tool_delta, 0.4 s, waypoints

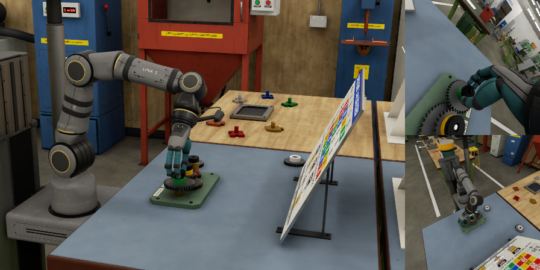R -49 485 1292, 1 100 1, -40 1 -91, 30, tips 14 19 104, 21 61 105, 5 62 104. Base. Camera 558, 0 29 96, 100 -1 0

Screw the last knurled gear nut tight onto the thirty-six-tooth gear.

R498500499500500374496t499502500i500500500m500499500 B500500500
